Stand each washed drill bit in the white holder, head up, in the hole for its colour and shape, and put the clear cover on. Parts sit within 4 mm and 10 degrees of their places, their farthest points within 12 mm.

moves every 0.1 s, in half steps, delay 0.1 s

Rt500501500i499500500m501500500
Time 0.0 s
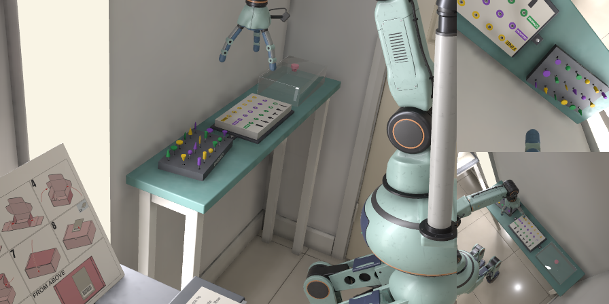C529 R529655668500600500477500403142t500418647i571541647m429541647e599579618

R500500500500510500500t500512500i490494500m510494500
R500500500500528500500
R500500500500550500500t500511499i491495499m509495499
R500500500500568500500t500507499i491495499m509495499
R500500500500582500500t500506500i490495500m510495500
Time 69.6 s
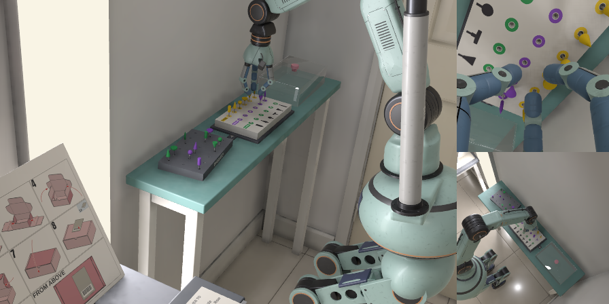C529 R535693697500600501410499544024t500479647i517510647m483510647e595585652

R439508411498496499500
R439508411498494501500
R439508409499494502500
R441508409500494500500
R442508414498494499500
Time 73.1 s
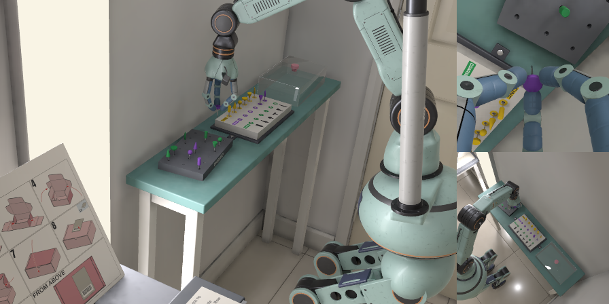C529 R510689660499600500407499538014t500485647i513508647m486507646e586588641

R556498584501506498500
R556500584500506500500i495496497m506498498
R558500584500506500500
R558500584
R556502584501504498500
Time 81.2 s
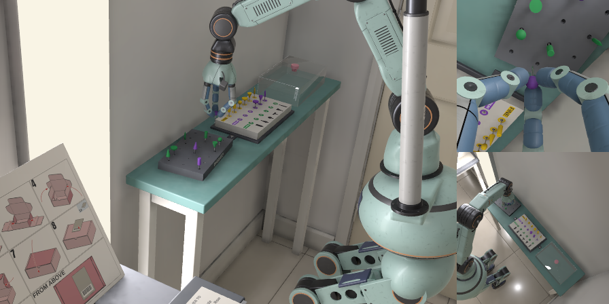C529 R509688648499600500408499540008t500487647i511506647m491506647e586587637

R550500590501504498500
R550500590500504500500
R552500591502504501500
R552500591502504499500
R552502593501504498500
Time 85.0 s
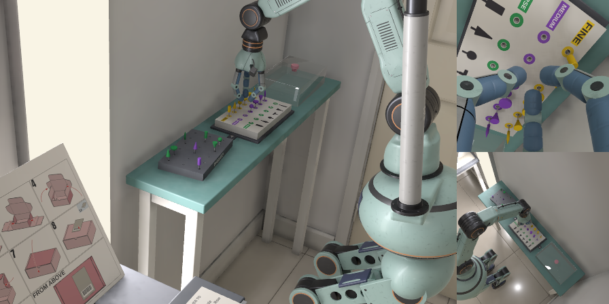C529 R528693683499600501411499545016t500484647i514508647m486508647e595585648

R444506406498496499500
R444506406498494501500
R444506406499494502500
R446508407
R444508408498496501500
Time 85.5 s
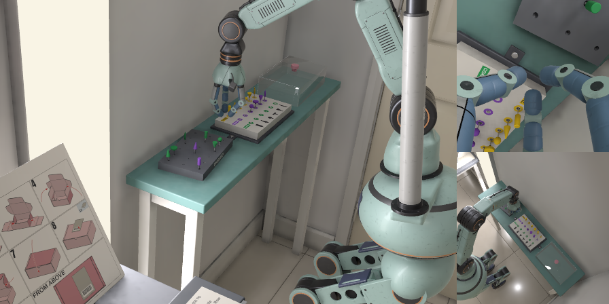C529 R515694659500600501409500541016t500484647i514508647m486508647e588587642

R446508409498494499500
R447506411500494500500
R448506414499496502500
R457504427498496501500
R467504444498496501500
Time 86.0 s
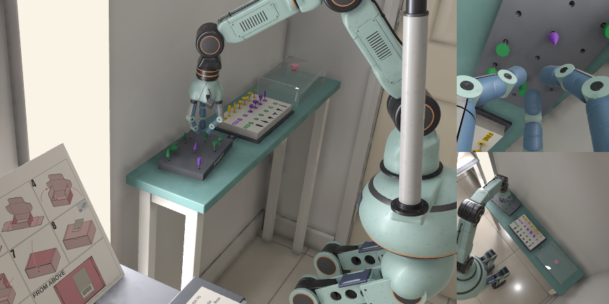C529 R498696632500600501407500537016t500484647i514508647m486508647e577593634

R481504467499496502500
R491500487
R499500498
R500500500498500499500
hold
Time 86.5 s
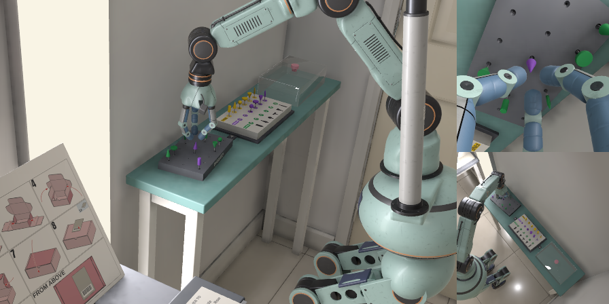C529 R495697626499600501406499535016t500484647i514508647m486508647e573596631

hold
R500514500
R502530501
R502534501
R500530500
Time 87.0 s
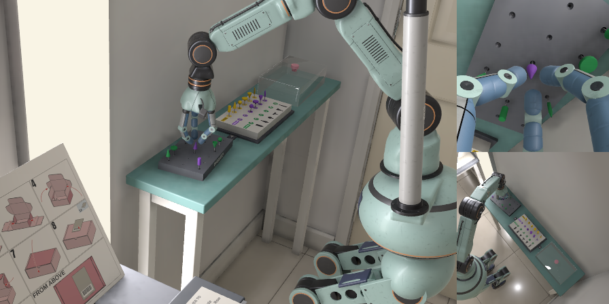C529 R495700626500600500406500535016t500484647i514508647m486508647e572597631

R500520500
R500512500
hold
hold
Rt500506500i495497500m504497500
hold
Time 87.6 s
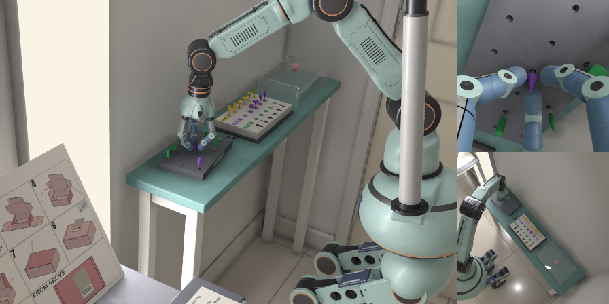C529 R495705626500600500406500535016t500484647i514508647m486508647e570599631

Rt500506500i495497500m505497500
Rt500506500i495497500m505497500
Rt500506500i495497500m505497500
Rt500503498i496498497m504498498
R500500500t500504496i493496495m507496495
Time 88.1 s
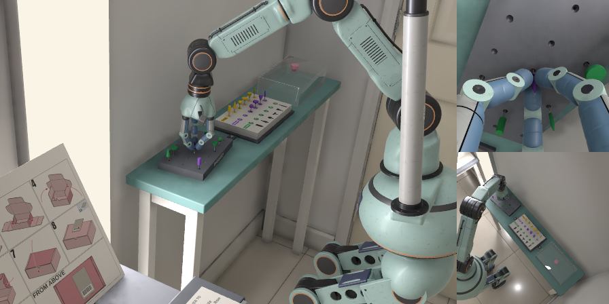C529 R495705626500600500406500535004t500491648i509505648m490506648e571599631

R500490500t500504496
R500476500
R500456500t500502499i495499498m505498497
R503438505500502500500
R517436528500504500500
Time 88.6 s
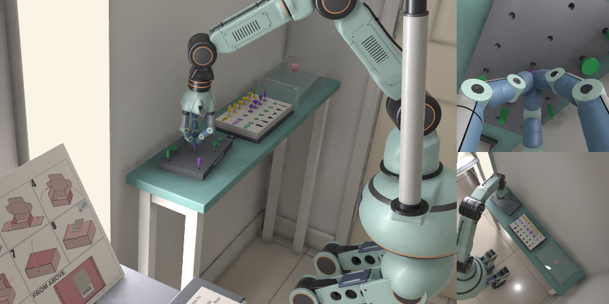C529 R495699626500600500406500535000t500494645i507503646m492504646e573597631

R532448553500504500500
R545470574500504500500
R549490581501504498500
R551498586501504498500
R552500586500506500500
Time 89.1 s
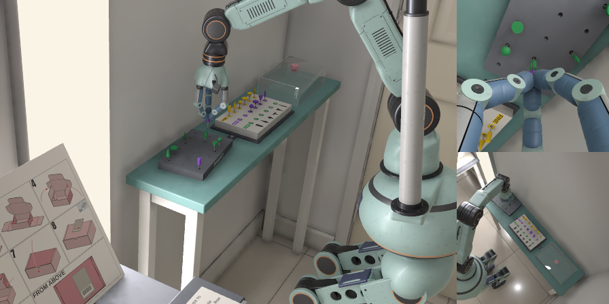C529 R504688641499600500408499538000t500493645i507503646m492504646e583589636

R551500586m505498498
R551500586502504499500
R551500586502504499500
R550500586501504498500
R550502586501506498500i495500498
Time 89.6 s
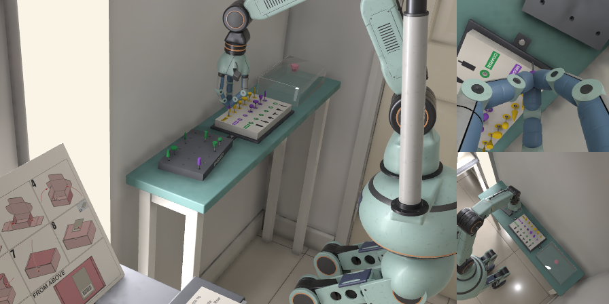C529 R518688665499600500409499542000t500493645i507503646m492504646e593584642

R549504581502506501500m505498497
R542518569502504501500
R530532553501504498500t500501500
R516536530
R505532510
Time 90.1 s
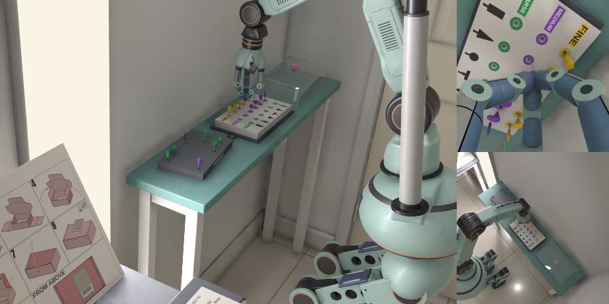C529 R530691684499600500411499546000t500494645i507504646m492504646e595584648

R500518500502500501500
Rm506499497
hold
hold
R501504498
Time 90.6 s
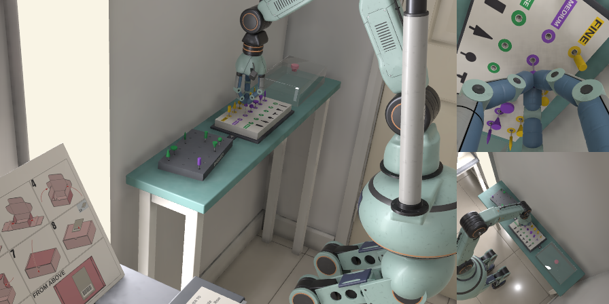C529 R531696686500600500411500547000t500493646i507504646m492504646e594585649

R501510498
R500516500
R500520500m505498497
R500520500
R500516500i496500498m504499498
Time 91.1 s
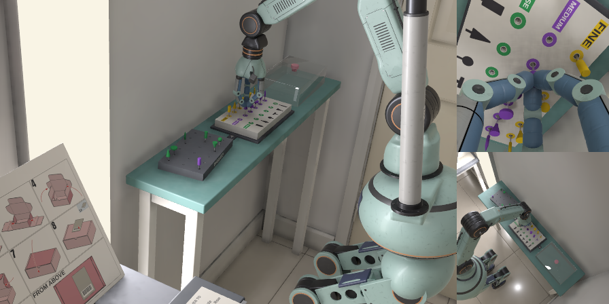C529 R531699686500600500411500547000t500494646i507504646m492504646e593586650

R500510500i499500500m501500500
Rt500499500i501501500m499501500
Rt500496500i503502500m497502500
Rt500494500i504503500m496502500
hold
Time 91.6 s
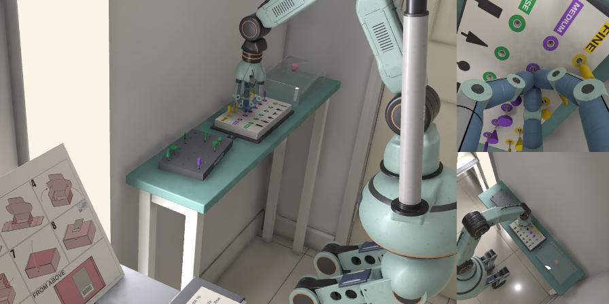C529 R531701686500600500411500547003t500492646i508505646m490505646e592587650

Rt500496500i503502500
Rt500497500i502501500m500501500
R500498500m500501500
R500488500t500498501m500501501
R499474498t500498501i502501501m499501501
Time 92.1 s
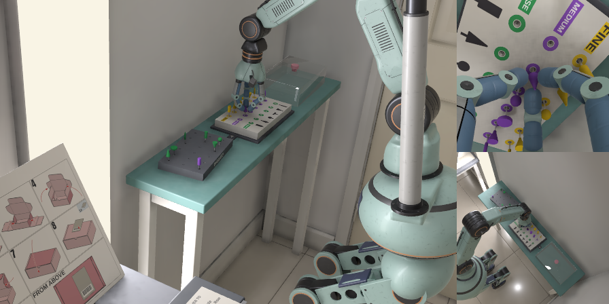C529 R531701686500600500411500547012t500486646i512507646m488507646e592587650

R494462486
R489458467m499500500
R478470439500498500500
R467490415500496500500
R462502405500496500500
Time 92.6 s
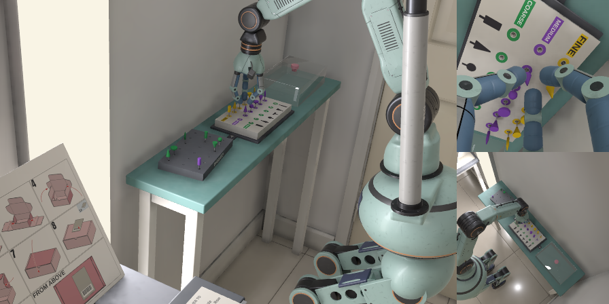C529 R528693679499600501411499546016t500484647i514508647m486508647e595584646

R462506405498496499500
R463508406498496499500
R463506406498496499500
R464506404498496501500
R463506406499496502500
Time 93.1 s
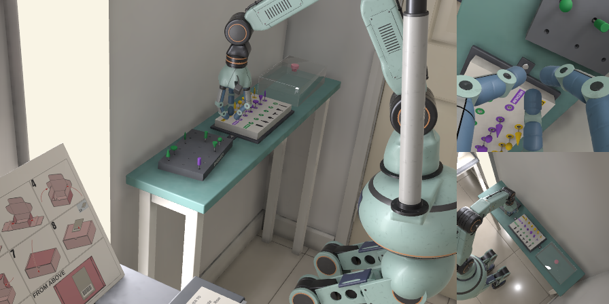C529 R518694652500600501409500542016t500484647i514508647m486508647e590585639

R463506406500496500500
R463506406498496499500
R462506405498494501500
R463506406
R466506411500496500500
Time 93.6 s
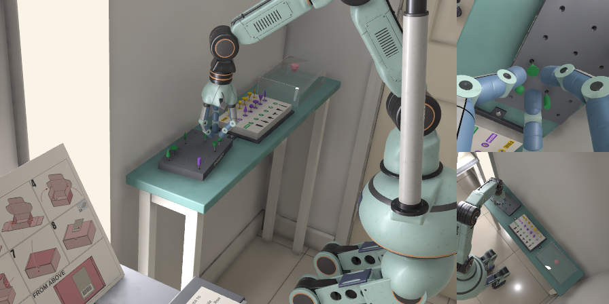C529 R508695629500600501408500539016t500484647i514508647m486508647e582589631

R468506417500496500500
R474504434498496501500
R483502453498496501500
R490500476
hold
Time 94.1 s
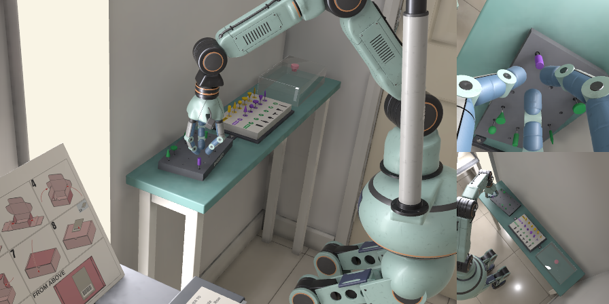C529 R500697607500600501407500536016t500484647i514508647m486508647e575594623

hold
hold
R498514501
R496526501
R498528499
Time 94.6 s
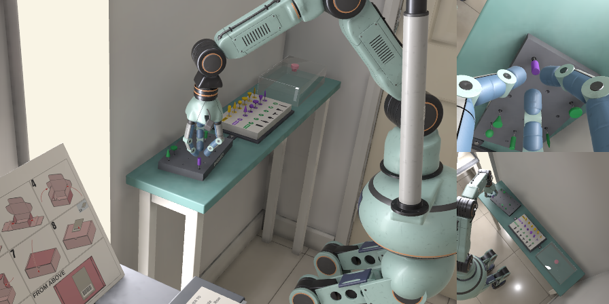C529 R499698605500600500406499535016t500484647i514508647m486508647e574595623

R500526500
R500518500
R500510500
R500504500
hold
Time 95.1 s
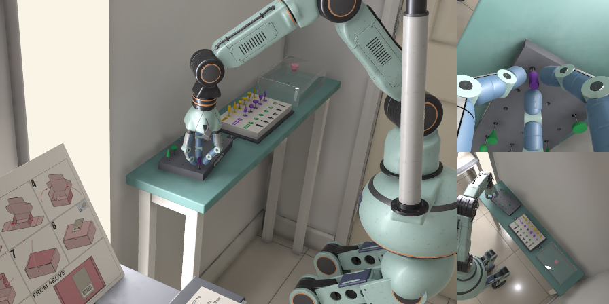C529 R499704605499600500406499535016t500484647i514508647m486508647e572597623

Rt500505500i495497500m504498500
hold
Rt500505500m504497500
Rt500505500i495497500m505497500
Rt500503500m503498500
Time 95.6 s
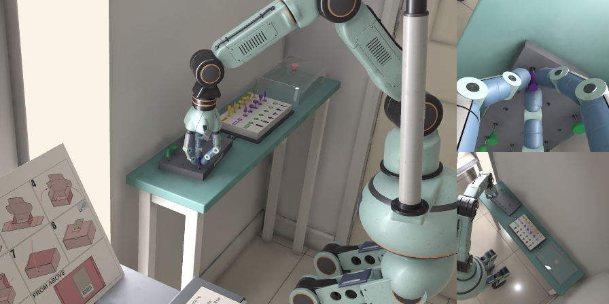C529 R499704605499600500406499535008t500488647i510506647m489506647e572597623

Rt500503498i495497497m505498497
R500498500t500504497i493496495m506497495
R500488500
R500472500i494497496m505497497
R501448502i495497497
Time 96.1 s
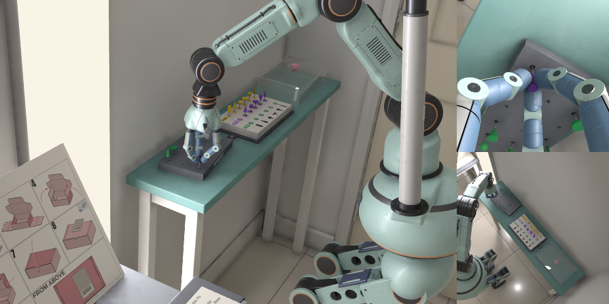C529 R499702605500600500406500535005t500490646i509505647m490506646e573597623

R503430509
R516436538500502500500
R528454573500504500500
R535476594501506498500
R537494599501506498500
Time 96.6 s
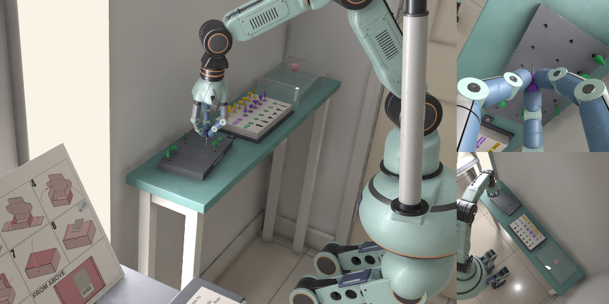C529 R503687616499600500407499537005t500490646i509505647m490505646e581590627

R539500599
R539500599502504501500
R537500601502506501500
R537500599
R539500599501504498500
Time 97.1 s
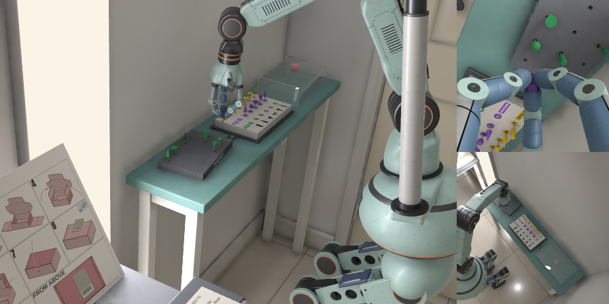C529 R514687644499600500409499541005t500490646i509505647m490505646e591584636

R539500601501506498500
R537502599
R535504598502504501500
R533516587502506501500
R528530569
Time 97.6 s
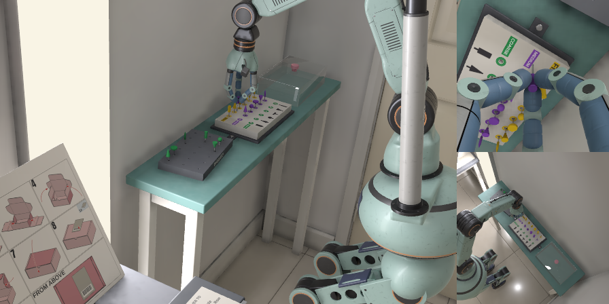C529 R523687669499600500410500545005t500490646i509505647m490505646e596583643

R514536538
R505534512
R500518500
hold
R500500500
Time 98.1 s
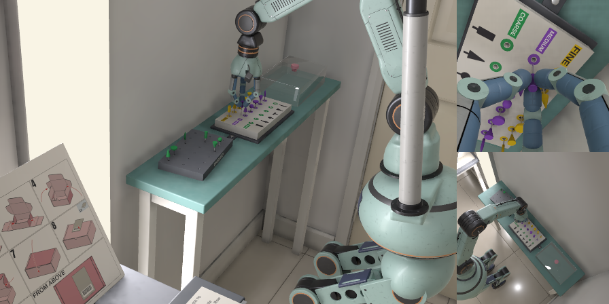C529 R527695678500600500411500546005t500490646i509505647m490505646e593585647

R500500500500502500500
hold
hold
R498510501
R496522501
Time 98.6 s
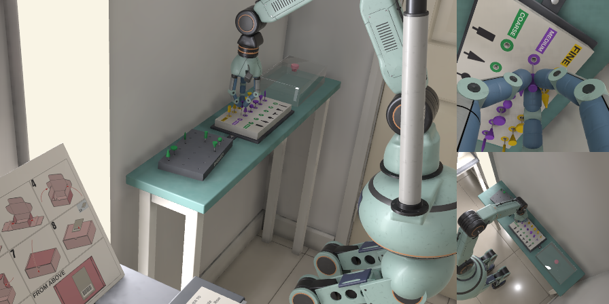C529 R527695678500600500412500547005t500490646i509505647m490505646e593585646

R496524501
R500522500
R500520500
R500518500t500503499i496498498m505498498
Rt500501499i499499499m502499499
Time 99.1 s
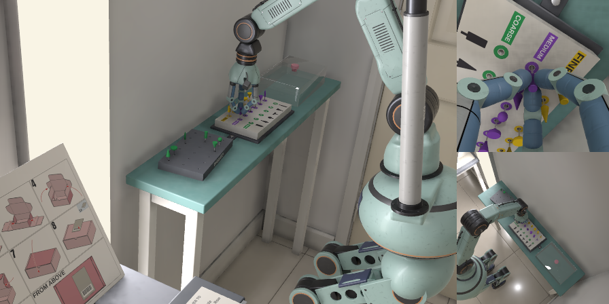C529 R526701679500600500412500547005t500490646i509505647m490505646e590587648

Rt500499500i501501500m499501500
R500500500t500497500i503502500m497502500
Rt500496500m497502500
Rt500497500
Ri502501500m499500500
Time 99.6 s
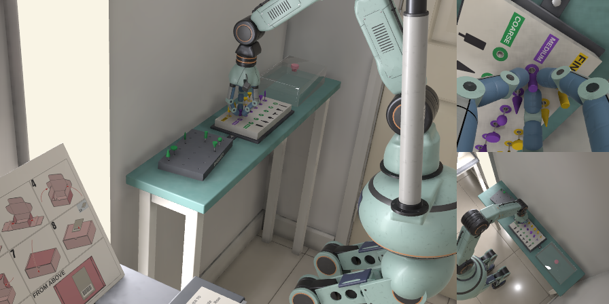C529 R526702679500600500412500547010t500487646i511507647m488507646e590587648

Rt500499500
R500498500
R500486500
R499474498t500501500i499499500m501500500
R489460486500498500500i500499500
R475456472500496500500
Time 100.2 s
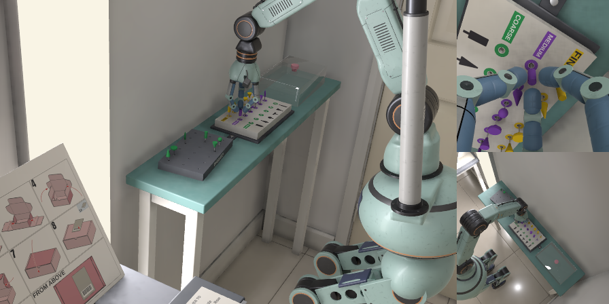C529 R526698678500600500412500547013t500485646i512507647m487507646e591586647

R450472450500496500500
R433496432500494500500
R423508423500494500500
R423510423500494500500
R425508423500494500500
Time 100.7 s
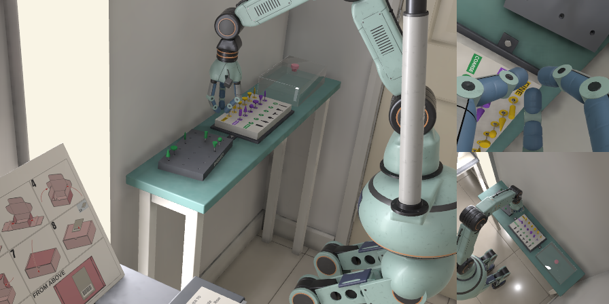C529 R510694662500600501409500542012t500486646i513507647m488507646e586589643

R427508424498494499500
R428510426498494501500
R433510432499494502500
R449506447499494502500
R463504462499494502500
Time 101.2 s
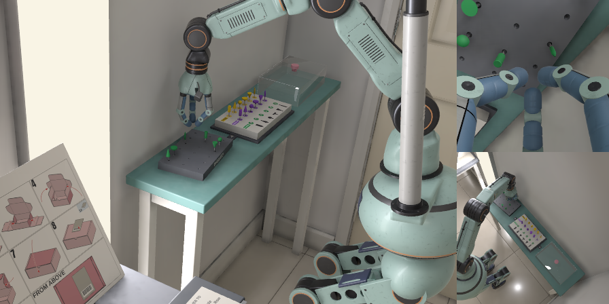C529 R492696643500600501407500537012t500486646i513507647m488507646e572599637

R480502482
hold
R500500500
hold
R500502500
R502512501
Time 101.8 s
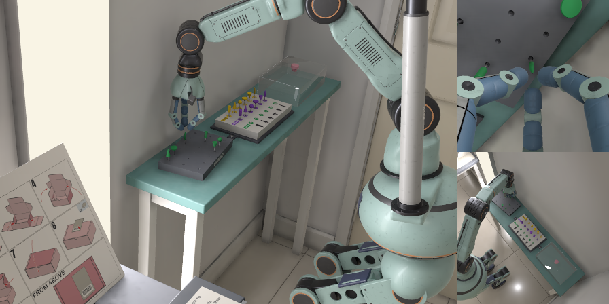C529 R487697638500600501406499535012t500486646i513507647m488507646e568602635

R504524501
R504530501
R502528501
R500520500
R500512500
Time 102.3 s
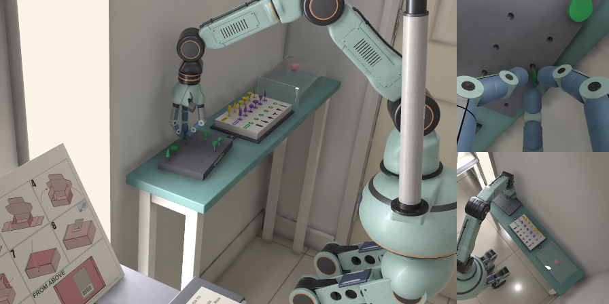C529 R487703638499600500406499535012t500486646i513507647m488507646e567603635

hold
hold
Rt500504500i495498500m504498500
hold
Rt500505500i495498500m504498500
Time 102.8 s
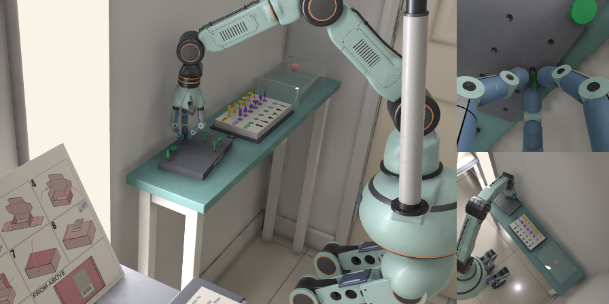C529 R487704638499600500406499535009t500488646i511506647m489506647e566604635

Rt500505500i495497500m504497500
Ri495497500m504497500
Rt500501500i498498499m502499499
Rt500504497i494496495m506497495
Rm506497495
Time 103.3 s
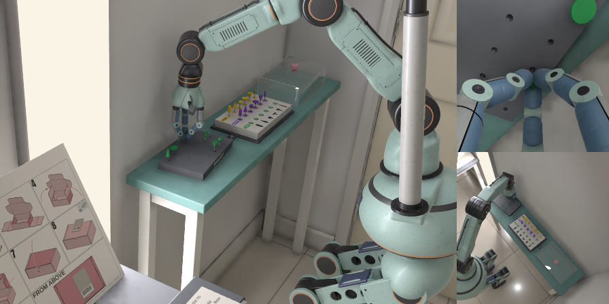C529 R487704638499600500406499535002t500491647i507504648m492505647e566604635

R500498500i494497496
R500486500i495498497m505497498
R500472500
R502450501
R507432506
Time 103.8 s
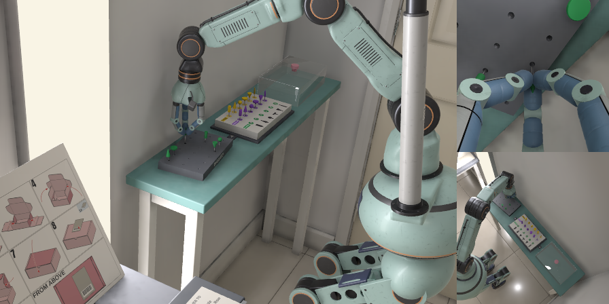C529 R488700638499600500406499535001t500492646i507504646m492505646e567602635

R529436529
R552454555501502498500
R564476571500504500500
R568492579500504500500
R572500580501504498500
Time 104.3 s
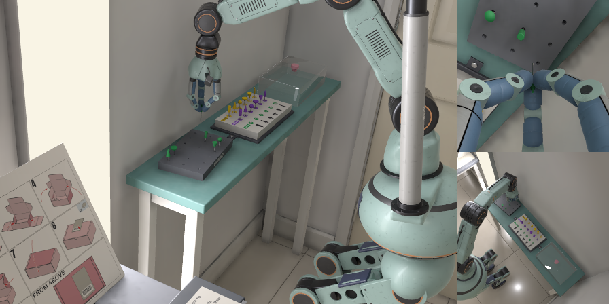C529 R499687651499600500407499537001t500492646i507504646m492505647e578593639

R572500580501504498500
R570500579500504500500
R571500577500504500500
R571500577501504498500
R571500577501504498500
